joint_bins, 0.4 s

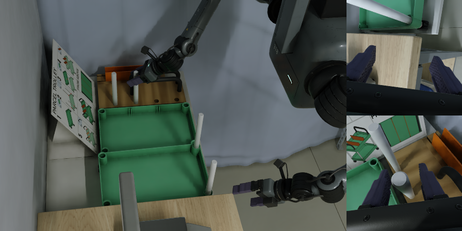R joints 36 66 -92 94 19 -43 -85, 489 -457 139, 72 -27 -64, -35 -94 0, 50. L joints -65 -1 11 130 -34 -16 99, 191 190 186, 66 -36 -66, -69 8 -72, 94. Torso joints 588. Base. Camera 647 996 1519, -16 -66 -74, -98 17 6

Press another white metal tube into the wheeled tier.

128 128 128 128 128 128 128 27 128 128 128 128 128 128 128 255 128 128 128 128
